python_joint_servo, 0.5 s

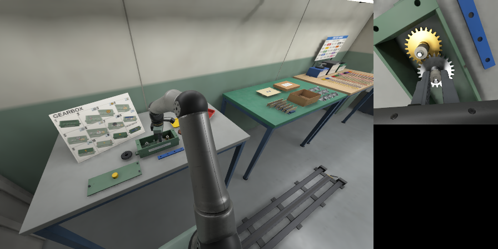R joints 13 39 18 87 -13 57 -59, 621 -6 63, 0 0 -100, -92 39 0, 16. Torso joints 487. Base. Camera 9 112 651, 70 -35 -62, -45 -90 0
arm.servo_j([0.222, 0.674, 0.312, 1.511, -0.229, 0.991, -1.022])
arm.gripper.move(0.016)
torso.move(0.487)
base.move(0.000, 0.000, 0.000)

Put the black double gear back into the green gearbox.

arm.servo_j([0.223, 0.669, 0.313, 1.510, -0.228, 0.997, -1.023])
arm.gripper.move(0.030)
